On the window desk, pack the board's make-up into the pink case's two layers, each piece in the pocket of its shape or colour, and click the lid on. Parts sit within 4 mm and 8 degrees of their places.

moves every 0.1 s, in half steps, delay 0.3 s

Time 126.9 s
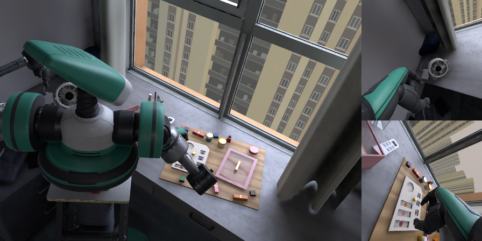C542 R538781508532591475564499577023t515520624i515574625m506544574r490541566l478539560e553737428 L372726544500600500521500402023t515479624i515427626m507456574r490460566l478461560e322689455

R580520424498526500500
R578522426500524500500
R572528431500522498500e491468439
R563532441498518498500
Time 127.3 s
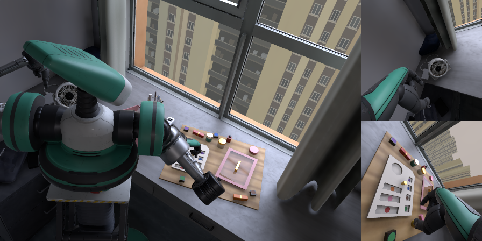C542 R554785492527591469576500565023t515520624i515574625m506544574r490541566l478539560e555729412 L372726544500600500521500402023t515479624i515427626m507456574r490460566l478461560e322689455

R545534457498514498500
R526530476500508500500
R511520489500504500500
hold
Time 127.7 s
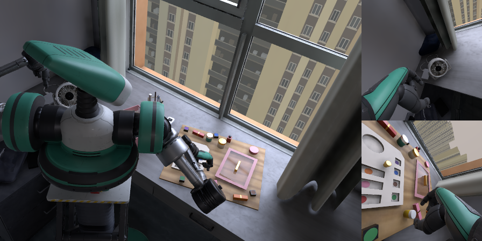C542 R566791480523591465584500555023t515520624i515574625m506544574r490541566l478539560e552724402 L372726544500600500521500402023t515479624i515427626m507456574r490460566l478461560e322690455

hold
hold
hold
hold
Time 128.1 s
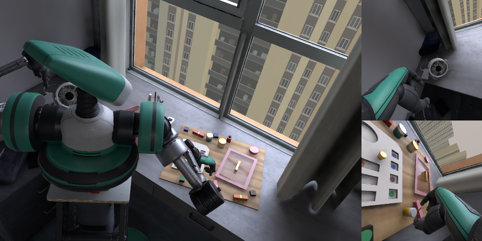C542 R568794479522591465585500553023t515520624i515574625m506544574r490541566l478539560e552725402 L372726544500600500521500402023t515479624i515427626m507456574r490460566l478461560e322690455

R500500502
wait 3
R498510498
R496524496
R496532496
R498530498
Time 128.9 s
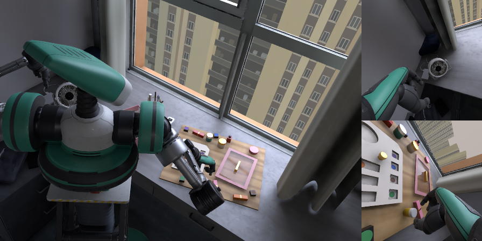C542 R567794479523591465585500553023t515520624i515574625m506544574r490541566l478539560e551725402 L372726544500600500521500402023t515479624i515427626m507456574r490460566l478461560e322690455

R500518500
hold
hold
hold
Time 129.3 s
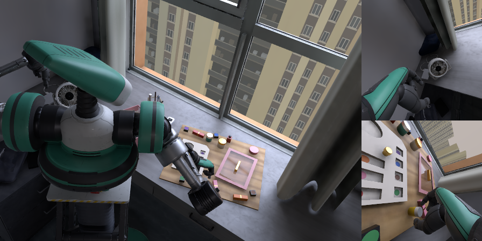C542 R567800478523591464585500553023t515520624i515574625m506544574r490541566l478539560e550727403 L372726544500600500521500402023t515479624i515427626m507456574r490460566l478461560e322690455

Rt500504500i500496500
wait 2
Rt500503500i500496500
hold
Rt500503500i500496500
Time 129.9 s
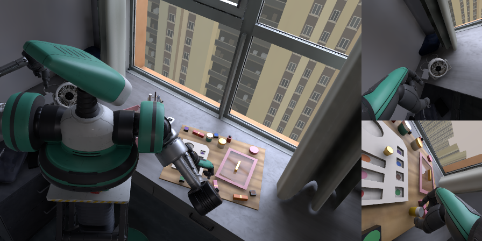C542 R567800478523591465585500553018t515524624i515570625m506544574r490541566l478539560e550727403 L372726544500600500521500402023t515479624i515427626m507456574r490460566l478461560e322690455

Rt500503500i500496500
Ri500496500
Rt500503500i500496500
Rt500501500i500498500
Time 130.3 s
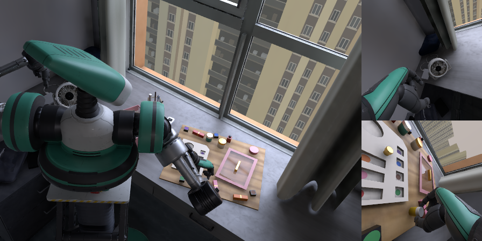C542 R567800478523591465585500553013t515526624i515566625m506544574r490541566l478539560e550727403 L372726544500600500521500402023t515479624i515427626m507456574r490460566l478461560e322690455

Rt500505499i501495499m500500497r500500498l501501498
Rr500500497
Rt500507499i501493498m500500497l501500497
Rm500500497r500500497l500500497
Rm500500497r500500497
Rm500500497r500500497l500500498
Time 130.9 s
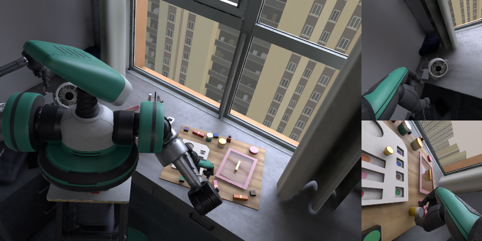C542 R567800478523591465585500553011t515528624i516564625m506544572r490541563l479539558e550727403 L372726544500600500521500402023t515479624i515427626m507456574r490460566l478461560e322690455

Rt501507498m500500497r500500497l500501498
Rm500500497r500501498l500501498
Rm500500497
hold
Rr499501499l500501499
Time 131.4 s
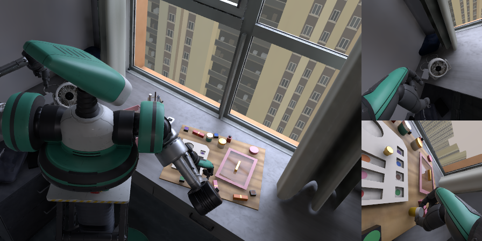C542 R567800478522591465585500553011t515528624i516564625m506544567r490541559l479540554e550727403 L372726544500600500521500402023t515479624i515427626m507456574r490460566l478461560e322690455

hold
R500490500
R500476500e508490499
R494458504e510486499
R485444511498496500500
R468438528498492500500
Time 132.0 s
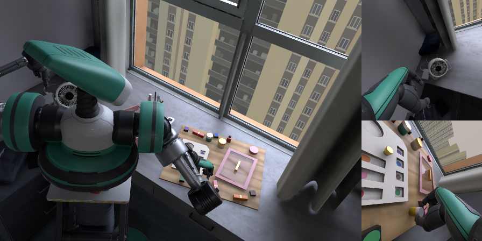C542 R567799478523591465585500553011t515528624i516564625m507544565r490542558l478541553e551726402 L372726544500600500521500402023t515479624i515427626m507456574r490460566l478461560e322690455

R448444548500486500500
R433450565500480500500
R424458570500478500500e520526574
R422466572500478500500
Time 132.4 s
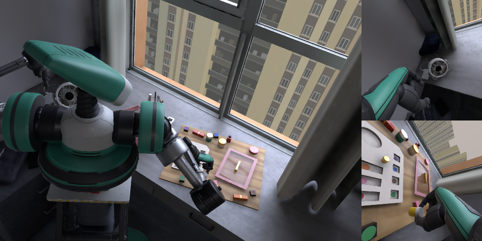C542 R563788482524591465583500556011t515528624i516564625m507544565r490542558l478541553e553726405 L372726544500600500521500402023t515479624i515427626m507456574r490460566l478461560e322690455

R420472574500476500500
R420476576498476500500
R418480576498476502500
R418482576500476502500
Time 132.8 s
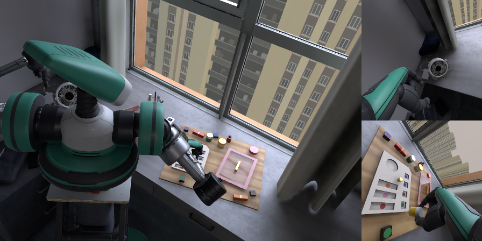C542 R548780496529591469573499568011t515528624i516564625m507544565r490542558l478541553e556732421 L372726544500600500521500402023t515479624i515427626m507456574r490460566l478461560e322690455

R418484576500476502500
R418488576500476502500
R418490578502476502500
R418492576502476502500
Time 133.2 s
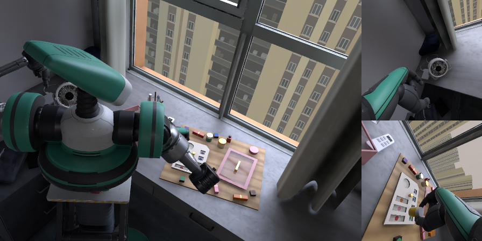C542 R531776512534590474560500580011t515528624i516564625m507544565r490542558l478541553e551740439 L372726544500600500521500402023t515479624i515427626m507456574r490460566l478461560e322690455

R418494576502476502500
R416496578500476502500
R416498578500474502500
R418500578500474502500
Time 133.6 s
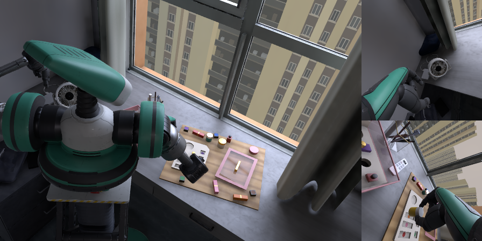C542 R515773527538590480546500589011t515528624i516564625m507544565r490542558l478541553e540746455 L372726544500600500521500402023t515479624i515427626m507456574r490460566l478461560e322690455

R418506576502476502500
R422510572502478502500e449494556
R429516567502478502500
R446524552502482502500
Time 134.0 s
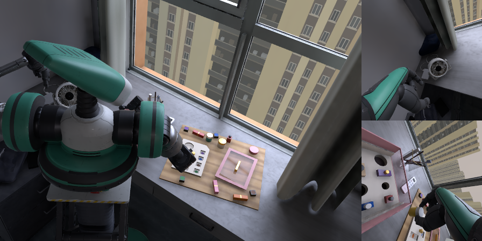C542 R498773543541590486530500595011t515528624i516564625m507544565r490542558l478541553e528747468 L372726544500600500521500402023t515479624i515427626m507456574r490460566l478461560e322690455

R463536533502488502500
R483550515
R494566504500498502500
R500570498
